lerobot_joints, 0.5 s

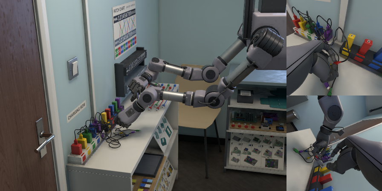R joints 38 -13 67 58 -68 -98, 677 47 147, 54 48 -69, -9 85 52, 6, tips 21 28 125, 22 65 125, 5 34 76, -11 33 67, -26 33 61. L joints 33 -10 62 -13 -53 61, 705 159 47, 28 -49 -82, -74 -66 13, 0, tips 16 -37 107, 22 -58 109, 5 -45 65, -12 -42 57, -28 -39 52. Torso joints 457. Base. Camera 319 1753 785, 16 -93 -34, -99 -16 -3
{"right_j1.pos": 38.2, "right_j2.pos": -12.5, "right_j3.pos": 67.2, "right_j4.pos": 57.7, "right_j5.pos": -68.0, "right_j6.pos": -97.7, "right_grip.pos": 6, "right_thumb_x.pos": 20.8, "right_thumb_y.pos": 28.5, "right_thumb_z.pos": 125.0, "right_index_x.pos": 22.0, "right_index_y.pos": 64.7, "right_index_z.pos": 125.5, "right_middle_x.pos": 5.0, "right_middle_y.pos": 34.3, "right_middle_z.pos": 75.8, "right_ring_x.pos": -10.6, "right_ring_y.pos": 33.0, "right_ring_z.pos": 67.0, "right_little_x.pos": -26.0, "right_little_y.pos": 32.5, "right_little_z.pos": 60.6, "left_j1.pos": 32.9, "left_j2.pos": -10.1, "left_j3.pos": 61.8, "left_j4.pos": -12.8, "left_j5.pos": -52.9, "left_j6.pos": 61.1, "left_grip.pos": 0, "left_thumb_x.pos": 15.5, "left_thumb_y.pos": -37.4, "left_thumb_z.pos": 107.4, "left_index_x.pos": 21.9, "left_index_y.pos": -58.4, "left_index_z.pos": 109.4, "left_middle_x.pos": 5.0, "left_middle_y.pos": -44.7, "left_middle_z.pos": 64.8, "left_ring_x.pos": -11.7, "left_ring_y.pos": -41.9, "left_ring_z.pos": 57.3, "left_little_x.pos": -27.6, "left_little_y.pos": -39.4, "left_little_z.pos": 52.4, "t1.pos": 457.2, "forward.pos": 0.0, "left.pos": 0.0, "turn_left.pos": 0.0}

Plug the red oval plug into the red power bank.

{"right_j1.pos": 38.2, "right_j2.pos": -12.5, "right_j3.pos": 67.2, "right_j4.pos": 57.7, "right_j5.pos": -68.0, "right_j6.pos": -97.7, "right_grip.pos": 6, "right_thumb_x.pos": 20.6, "right_thumb_y.pos": 28.4, "right_thumb_z.pos": 125.0, "right_index_x.pos": 22.3, "right_index_y.pos": 64.6, "right_index_z.pos": 125.5, "right_middle_x.pos": 5.0, "right_middle_y.pos": 34.3, "right_middle_z.pos": 75.8, "right_ring_x.pos": -10.3, "right_ring_y.pos": 33.0, "right_ring_z.pos": 66.9, "right_little_x.pos": -26.1, "right_little_y.pos": 32.8, "right_little_z.pos": 60.1, "left_j1.pos": 30.3, "left_j2.pos": -9.4, "left_j3.pos": 70.2, "left_j4.pos": 13.7, "left_j5.pos": -49.9, "left_j6.pos": 44.3, "left_grip.pos": 0, "left_thumb_x.pos": 16.3, "left_thumb_y.pos": -39.7, "left_thumb_z.pos": 107.2, "left_index_x.pos": 21.9, "left_index_y.pos": -56.4, "left_index_z.pos": 108.4, "left_middle_x.pos": 5.0, "left_middle_y.pos": -43.7, "left_middle_z.pos": 66.3, "left_ring_x.pos": -11.7, "left_ring_y.pos": -41.9, "left_ring_z.pos": 58.8, "left_little_x.pos": -27.6, "left_little_y.pos": -38.9, "left_little_z.pos": 54.0, "t1.pos": 457.2, "forward.pos": 0.0, "left.pos": 0.0, "turn_left.pos": 0.0}
